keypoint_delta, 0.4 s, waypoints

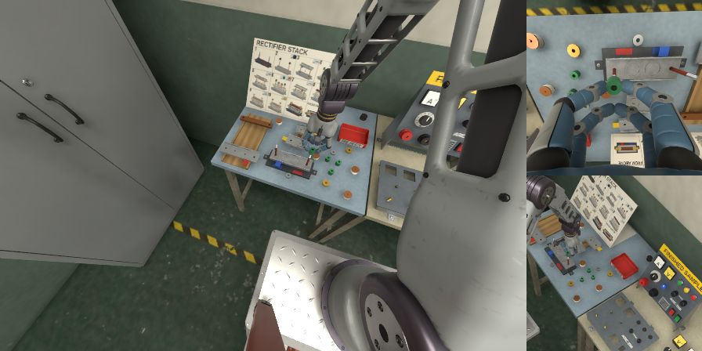R 192 546 428, 0 100 0, -93 0 36, 16, tips 18 -16 146, 18 16 147, -18 6 143, -18 -6 143. Camera 1502, 0 88 48, 100 0 0

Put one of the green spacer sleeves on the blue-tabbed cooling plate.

R500511500487499505513500495t500512495i500482493m500494498r500506498
